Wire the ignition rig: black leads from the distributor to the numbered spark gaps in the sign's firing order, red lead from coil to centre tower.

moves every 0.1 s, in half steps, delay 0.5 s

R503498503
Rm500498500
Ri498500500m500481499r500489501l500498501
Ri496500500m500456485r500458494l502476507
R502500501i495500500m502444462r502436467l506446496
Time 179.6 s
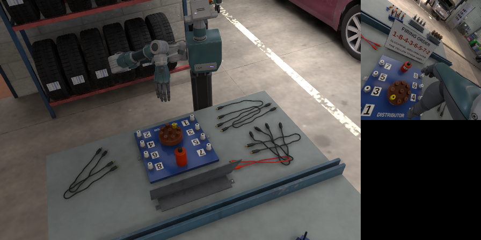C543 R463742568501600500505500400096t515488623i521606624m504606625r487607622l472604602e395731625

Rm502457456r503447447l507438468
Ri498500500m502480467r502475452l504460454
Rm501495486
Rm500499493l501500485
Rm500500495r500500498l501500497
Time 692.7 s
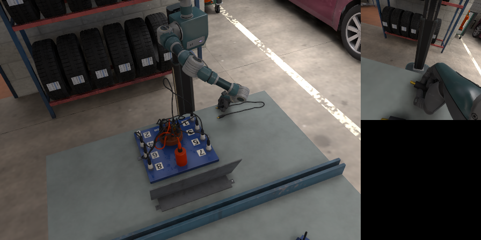C543 R534826624459591490476500597004t518531606i519557607m506544571r490540564l479540558e497745625

R500442502i504483489m500500497r500501497l500501498
R500444502
R500454502
R500472502t501516491m500501499r499501498l500501498
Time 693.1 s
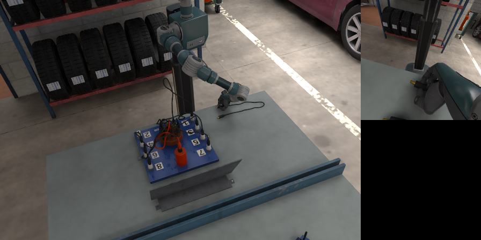C543 R534824624459591490476500597003t518533606i518558608m506544567r490540561l479540555e496743624

R499488504
hold
Rr500502499
hold
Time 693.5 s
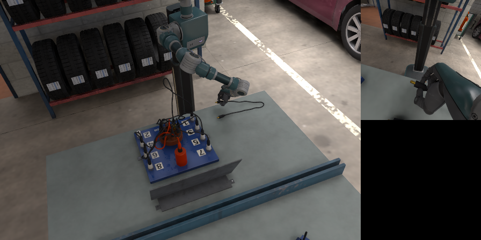C543 R534814624459591490476500597003t518533606i518558608m506544564r490541558l479541553e493736622

hold
hold
hold
hold
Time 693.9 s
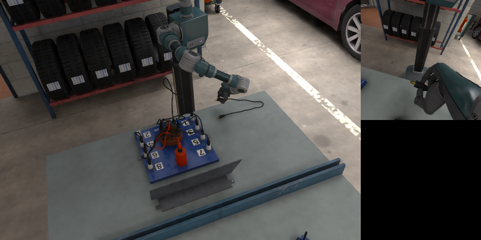C543 R534810624459591490476500597003t517533606i518558608m506545563r490541556l478542551e492734622

R489486515501500498500
R476472529503498495500
R459464543508494483500
R449468552512492474500
R448472556516492465500e400470474
R453476557515494463500
R464480553515498461500
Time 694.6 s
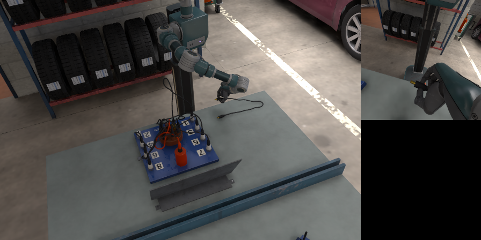C543 R533809625460591491476499597003t517533606i518558608m506545563r490543556l478542551e491733621

R471484547515500461500
R478486536513504462500
R481488532513506462500
R484490527511510462500
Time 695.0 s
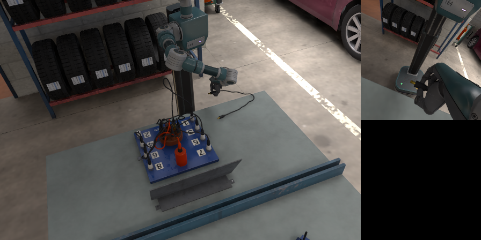C543 R524803635478597496470497595003t517533606i518558608m506545563r490543556l478542551e475726616

R485492522509514463500
R483494515507518463500
R480496511507520463500
R477498506508524465500
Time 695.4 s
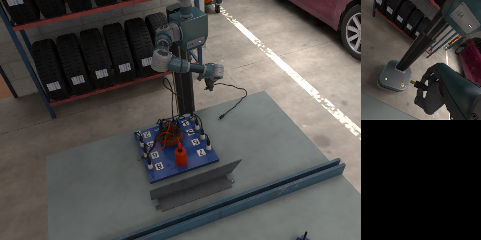C543 R519800643505600504470497595003t517533606i518558608m506545563r490543556l478542551e455725614

R474500503506526467500
R468500498505528470500
R466500496503528470500
R459502494501530471500
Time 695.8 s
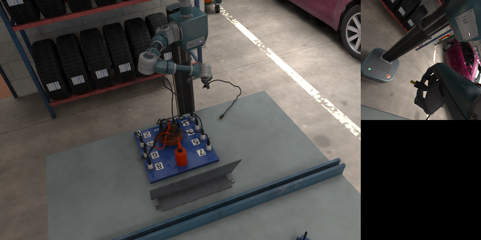C543 R517798647531595508479499598003t517533606i518558608m506545563r490543556l478542551e436728616

R456502489499530473500
R449504484500532475500
R445504479500534475500
R440506476498534478500
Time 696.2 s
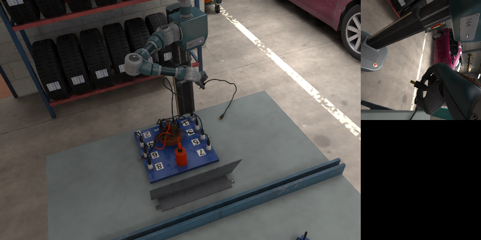C543 R511798646552585503497498600003t517533606i518558608m506545563r490543556l478542551e416733624

R437506473497534478500
R432506470495536479500
R429506464495536481500
R426504459494536483500
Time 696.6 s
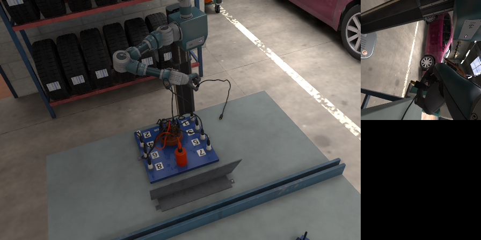C543 R502798642566574490518497598003t517533606i518558608m506545563r490543556l478542551e396736638

R424504453492536484500
R423504447490538484500
R423502441490538486500
R423498433488538486500
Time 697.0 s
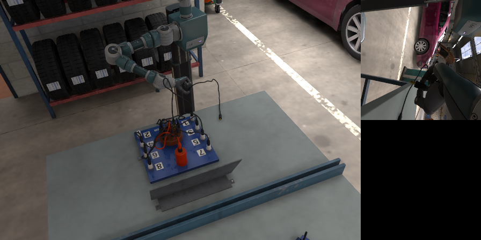C543 R489799635572563471541495591003t517533606i518558608m506545563r490543556l478542551e382735657

R427492424487538489500
R435486415485538491500
R448480408486536493500e496548534
R464476400486534495500e500554515
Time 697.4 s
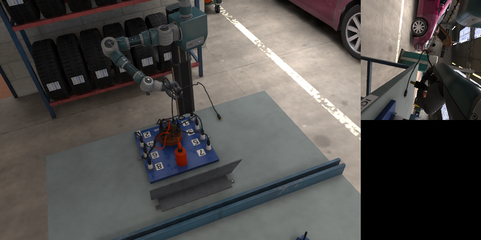C543 R472799624568553450562493578003t517533606i518558608m506545563r490543556l478542551e375732673

R481470393484534496500t502514492i503485492e505538486
R500470393485532498500t502513493i503486493e509518461
R512470394487528499500t502514492i503485491e514512443
R522478401490520501500t502516490i504483489e518510433
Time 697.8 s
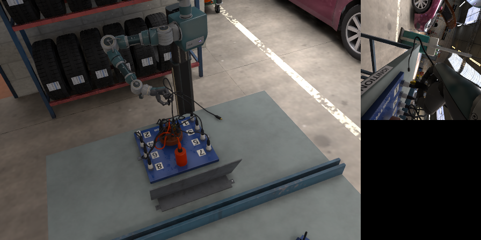C543 R457797608556542429580494560003t517533606i518558608m506545563r490543556l478542551e372734683

R525488413492514502500e522498426
R523500434496508501500e523492434
R516506457t503515491i504483490e520488448
R509504479
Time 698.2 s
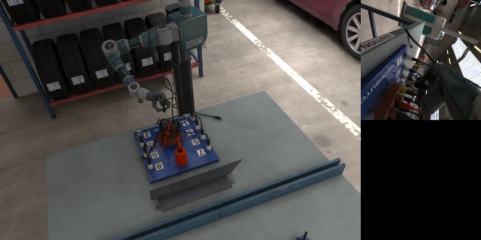C543 R453791586540533414591496541003t517533606i518558608m506545563r490543556l478542551e373741681

Rt503513494i503485492m500500499
R501498504t502508496i502490495l500501499
Rt502507497
Rt502508496i502490495
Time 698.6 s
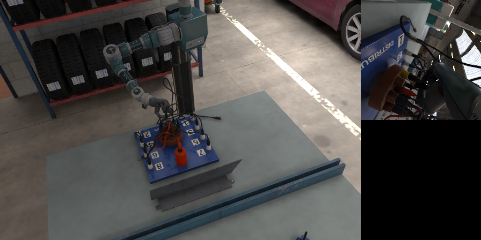C543 R457790569532530410594498533003t516534606i518558608m506545563r490543556l478542551e377742668

hold
R500498500502502500500
R500494498508504500500
R499494494516506500500
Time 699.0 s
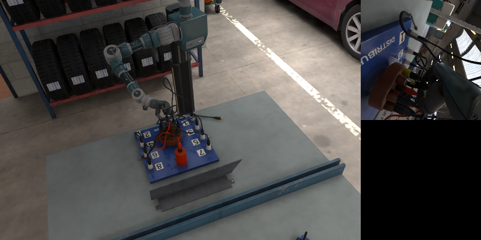C543 R457790567532530410594498533003t517533606i518558608m506545562r490543556l478542550e379741664

R499496494522506498500
R499498494522508498500
R500500498518506499500
R500500502510504499500
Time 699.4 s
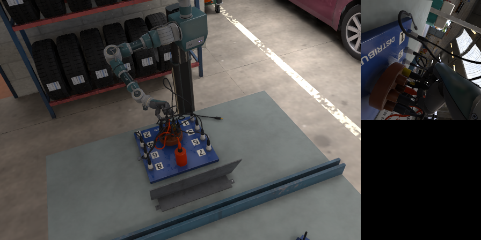C543 R457790567531531410595498532003t517533606i519559609m506545562r490543555l478542550e379740664

R501498504
hold
hold
hold
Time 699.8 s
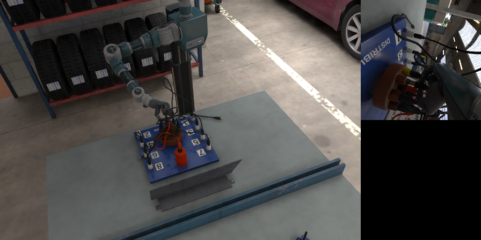C543 R456790565527543414596493527003t517533606i519559609m506545562r490543555l478542550e379738662

hold
hold
R501496504
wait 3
R500504502501498498500
R500510502
R500512502501498498500
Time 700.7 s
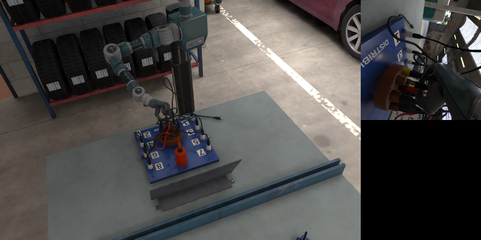C543 R456790565527546415596491526003t517533606i519559609m506545562r490543555l478542550e379737662

R501510504
R501508504
R501510504
hold
Rt501509495i501489494m500500501l500499501
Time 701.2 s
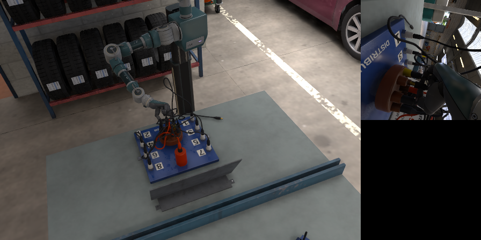C543 R457792565528546416596490527003t517533606i519559609m506545562r490543555l478542550e380737661

Rt502511494i502487493
Rt502513493i503486492
Rt502511494i502487493
Rt502513493i503485491
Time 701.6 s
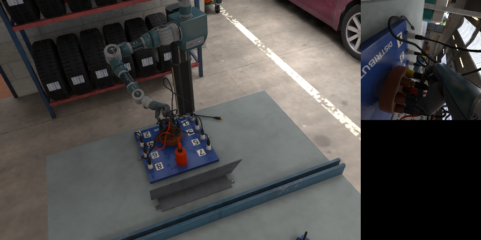C543 R456794565529546416596489527003t517533606i519558609m506545562r490543555l478542550e380737660

R499502504t503515492i504484490
R500504506t503517491i504482489
R500506506t503518490
R497510503
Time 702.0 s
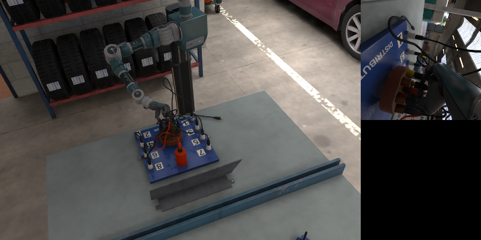C543 R456794565529546416596489527003t516533606i518558608m506545563r490543556l478542551e380737660

R492516502
R490522501e502496491
R490526501e504494491
R494522500e504496491
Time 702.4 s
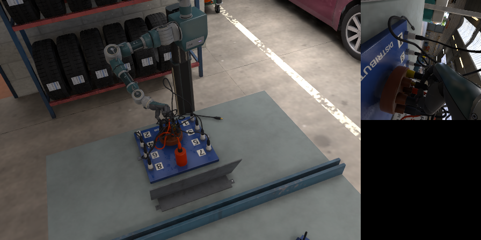C543 R456794566529546416596490527003t516533606i518558608m506545563r490543556l478542551e380737660

R496522501500502502500e504498491
R496522499e502498491
R493522498e502498491
Re502498493
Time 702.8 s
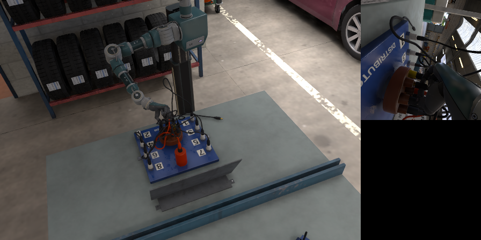C543 R456796566530545416595489528002t515534606i518558608m506545563r490543556l478542551e381737660

hold
R494520500
hold
hold
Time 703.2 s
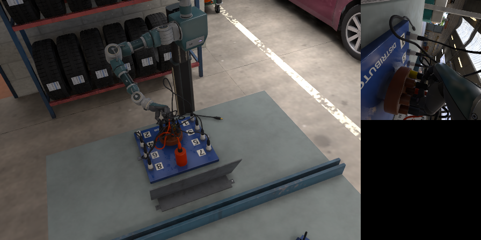C543 R456796566530545416595488528002t515534605i518559608m506545563r490543556l478542551e381736658

R499510502
R501502504
R495510503
R490520502
R492524502
R494524501
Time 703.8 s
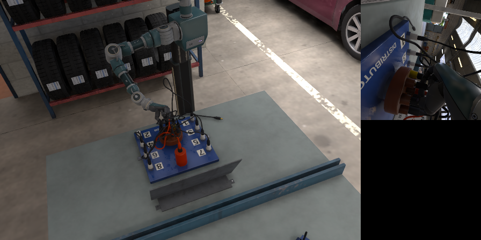C543 R456796566530545416595488528002t514535605i518559608m506545563r490543556l477542551e381736658

R493524498
R491518496
R491518498
hold
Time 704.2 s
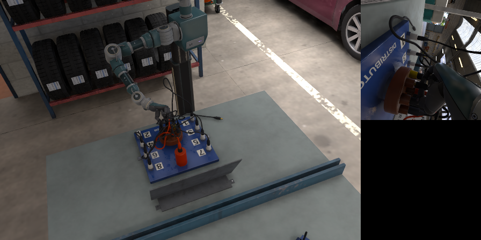C543 R456796566530545416595489527002t515534605i518559608m506545563r490543556l478542551e381736659

R492516500
hold
hold
R499506502
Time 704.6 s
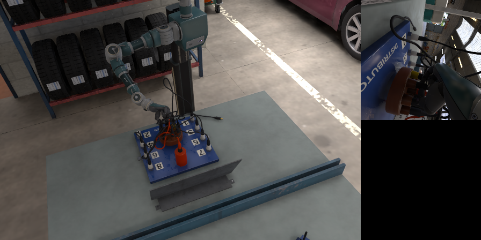C543 R456797566530545416595489528002t515535605i518559609m506545563r490543556l478542551e381736658

R503498503
R505496503
R505494505
hold
Rt504515492i504483490
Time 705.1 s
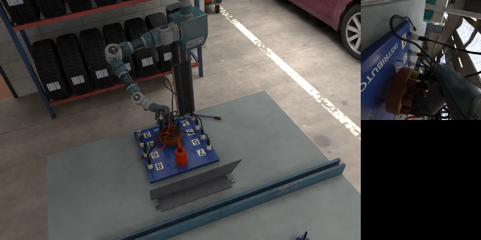C543 R456797566530545416595489527002t515535605i518559609m506545563r490543556l478542551e381736658

Rt503513493i503485491m500500499
Rt503515492i503483490
Rt504517491i504482489
R503498503t503518490i503481488
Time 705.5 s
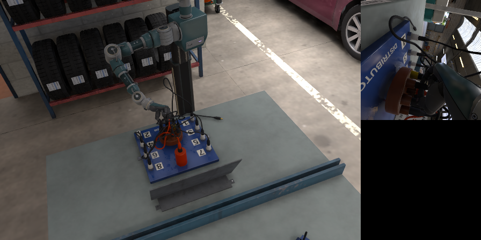C543 R456797566528546416596490527002t516534606i518558609m506545563r490543556l478542551e381736659

R501500504
Rt503516492i503484490m500500501r500500501
Rt502508496i501493494m500499505r500500503l501500501
Rt501498499i499505498m500500508r500498507l501498505
Rt502494501i499509499m500499510r500498506l501498508
Rt502493502i499509500m500498505r500498505l501498508
Rt501493502m500499505r500499504l500499504
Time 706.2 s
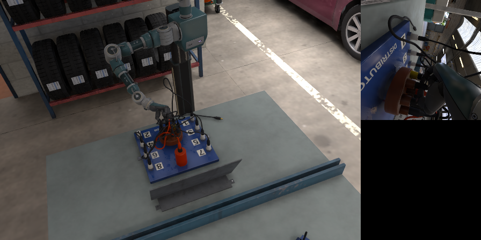C543 R456797566529546416596489527003t516534606i519558609m506545562r490543556l478542551e381736659

Rt500498499i500502500m500500504r500500504l500500503
Ri500499500m500501504r500500503
Ri500499500m500501505r500500503
hold
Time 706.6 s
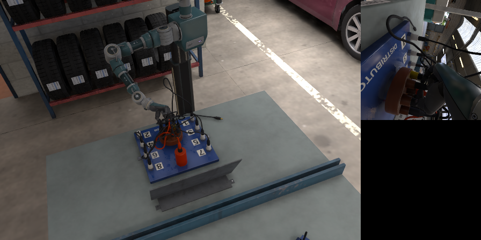C543 R456797566529546416596489527009t517530607i518564607m506543570r490541562l479539557e381736659

Rm499502505
Rl500500499
hold
Rm500502504
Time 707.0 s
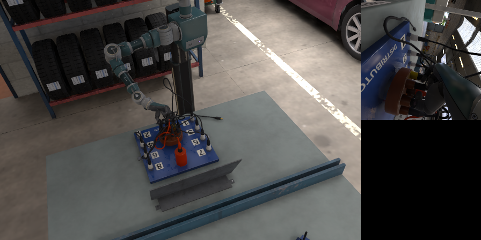C543 R456797567529546416596489527014t517526606i517567608m506542573r490540566l479539561e381736659

R505500497
R504498501r500500499l501500499
R496492517
R487486538m500502503
R469482566505506497500m500500499
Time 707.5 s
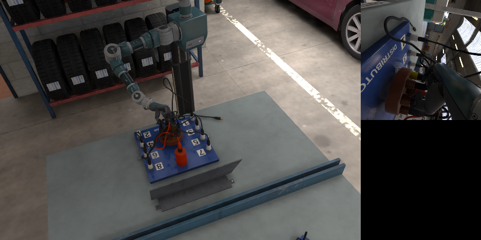C543 R456797567529546416596489527013t517527606i517567608m506543574r490540567l478539560e381736659

R456480586513512493500
R453484590521518486500m500500498l500500501
R457490583527522483500m500499498
R467496572529524482500
R473498563529524482500
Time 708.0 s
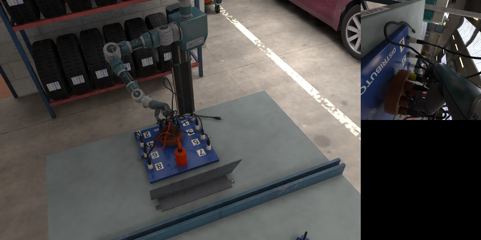C543 R455795571528546416596489527014t517527606i517567608m506545578r490540566l479539559e379736663

R481498554529524482500
R485498547528524480500
R494498541528526480500
R499498535528526480500
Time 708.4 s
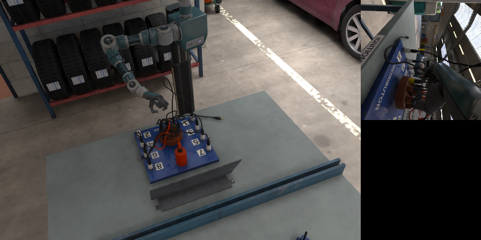C543 R445793588522556420597477511014t517527606i517567608m506544575r490540566l479539560e373732681

R506496532529524482500
R509496527529524482500
R514498523528524480500
R518498520526524481500
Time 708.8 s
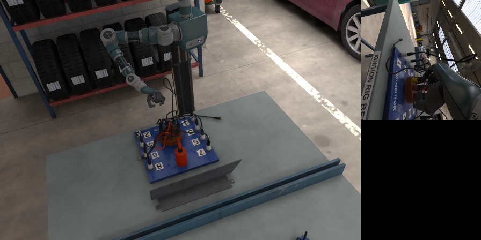C543 R440793599518568429593464489014t517527606i517567608m506543574r490540566l479539560e371729694

R523498519526524481500
R527496516526526481500
R532498512527526483500
R538498511527526483500
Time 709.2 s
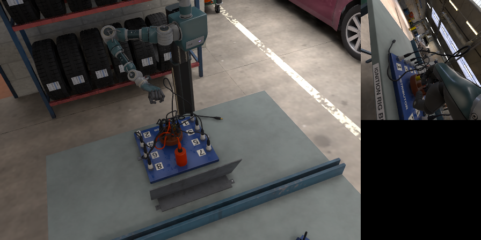C543 R441793606516579441584457466014t517527606i517567608m506543574r490540566l479539560e371727700

R544500510527526483500e501550489
R550500508527526483500e504552476
R557502504529526484500e504556460
R566504502529524484500
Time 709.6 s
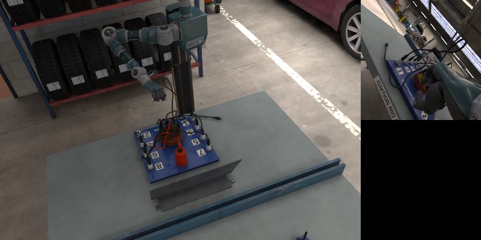C543 R445793610518586453569455444014t517527606i517567608m506543574r490540566l479539560e371731703

R577506501529524484500
R586508499529524482500e516508383
R598510496529524482500e527460340
R607514491529524484500e548422308
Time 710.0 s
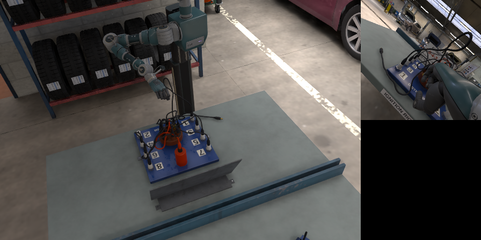C543 R454794612522592466552460425014t517527606i517567608m506543574r490540566l479539560e371741702

R610516486527524485500e582408302
R611518484523524486500
R613520484521526486500e623450343
R617520481518528489500e634494371
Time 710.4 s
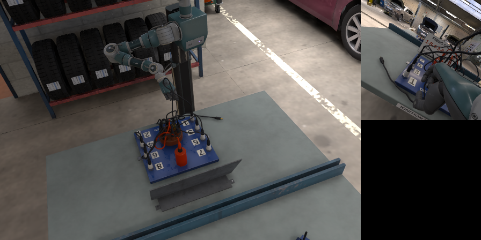C543 R470795612529594481534471410014t517527606i517567608m506543574r490540566l479539560e374750685

R614526477518534489500e637510391
R610528472512538491500
R596530471508540492500
R586538472507540494500
